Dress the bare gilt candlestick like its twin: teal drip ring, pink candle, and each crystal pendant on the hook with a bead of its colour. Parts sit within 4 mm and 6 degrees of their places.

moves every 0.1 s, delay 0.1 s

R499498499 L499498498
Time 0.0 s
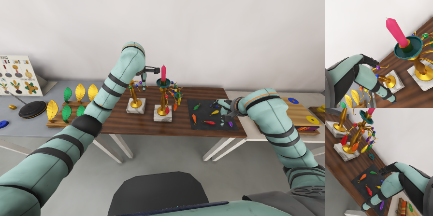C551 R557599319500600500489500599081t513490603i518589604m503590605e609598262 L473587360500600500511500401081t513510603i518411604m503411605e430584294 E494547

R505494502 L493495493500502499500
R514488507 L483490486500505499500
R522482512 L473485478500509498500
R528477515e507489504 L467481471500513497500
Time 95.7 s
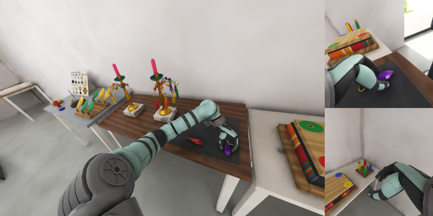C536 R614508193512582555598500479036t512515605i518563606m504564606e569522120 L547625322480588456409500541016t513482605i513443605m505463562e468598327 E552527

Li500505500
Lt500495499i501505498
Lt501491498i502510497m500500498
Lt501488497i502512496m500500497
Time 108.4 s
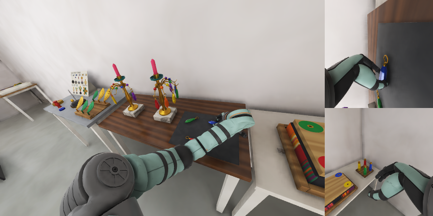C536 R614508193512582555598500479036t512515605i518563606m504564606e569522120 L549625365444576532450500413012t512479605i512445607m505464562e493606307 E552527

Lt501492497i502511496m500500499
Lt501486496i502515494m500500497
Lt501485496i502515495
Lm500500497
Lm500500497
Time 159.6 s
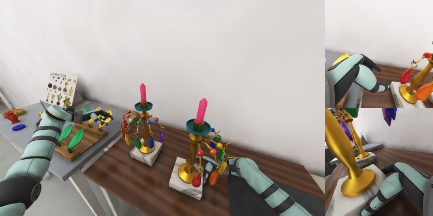C529 R535625324419548468463499593081t512480599i518591604m504588605e606607248 L427584362586549486484500401023t513485604i513436606m506463562e406580276 E495514

R483493493499501500500m500499500
R483493493
R483493493i502470504
R484493493
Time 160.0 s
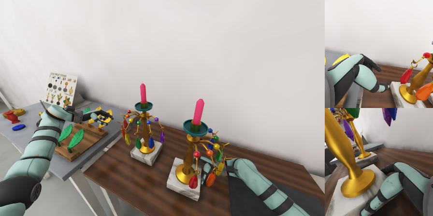C529 R532625323419549468463499593081t512480599i518590604m503588605e606607248 L427584362586549486484500401023t513485604i513436606m506463562e406580276 E495514

R489492495m500500501
R496491498
R504491501t525535505m500501500
R510491504
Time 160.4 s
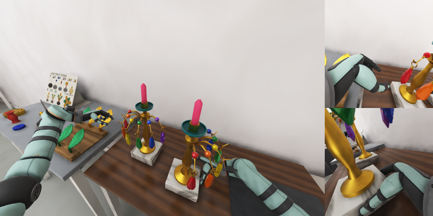C529 R533625323419548468463499593081t517482601i519587605m503588606e607608248 L428584362586549486484500401023t513485604i513436606m506463562e407580276 E495514

R513492505t517531503
R514493506t511527503i500481502
R510497503t488493501i501490501
R504498500t481480499i500500501
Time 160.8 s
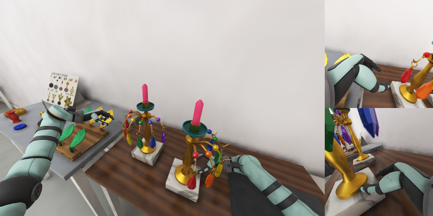C529 R540623326418548468464500593053t535512605i520566609m503589606e609606250 L429585362586549486484500401023t513485604i513436606m506463562e408580277 E495514

Rt481480498i499507500
R500498499t491487497i498513499
Rt494494498i498518497
Ri498516496
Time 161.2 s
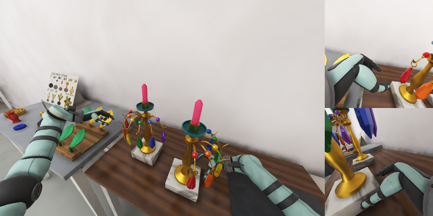C529 R540623327418548468464500593079t515491604i519575608m503589606e609605250 L428584363586549486484500401023t513485604i513436606m506463562e408580277 E495514

R506496501t498507501i499504498m500495500
R516492505t499511501i499493499m500489499
R527487510t500508501i500495500m500489500
R536484514t500505500i500496500m500495500
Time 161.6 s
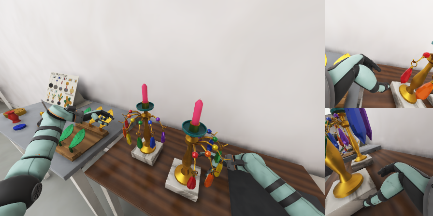C529 R545621329418548468464500593070t513498605i518579605m504581605e610604250 L428584362586549486484500401023t513485604i513436606m506463562e408580277 E495514

R537484514t500501500i500499500
R531486511t500505500i500495500m500499500
R520490507t500502500i500498500m500498500
R508495502t500505500i500497500
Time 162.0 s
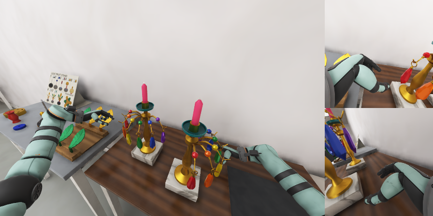C529 R558616334418548468463500593064t513501605i518577605m504578605e612598254 L428584362586549486484500401023t513485604i513436606m506463562e408580277 E495514

R501497499t500512500i500493500m500495500
Rt499500500i500501500m500499500
Rt500497500i500503500
Ri500504500m500501500
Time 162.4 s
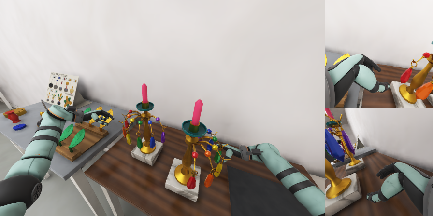C529 R561615335418548468463500593052t513509605i518572605m504575605e613597254 L428584362586549486484500401023t513485604i513436606m506463562e408580277 E495514

hold
hold
hold
hold
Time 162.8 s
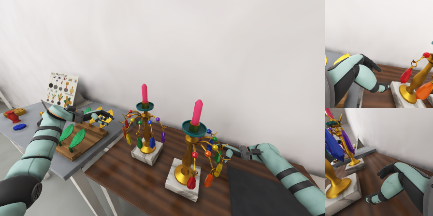C529 R561615335418548468464500593059t513504605i518576605m504576605e613597254 L428584362586549486484500401023t513485604i513436606m506463562e408580277 E495514

hold
hold
hold
hold
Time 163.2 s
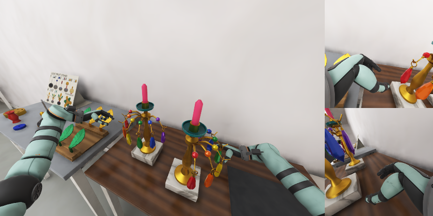C529 R561615335418548468464500593059t513504605i518576605m504576605e613597254 L428584362586549486484500401023t513485604i513436606m506463562e408580277 E495514

done
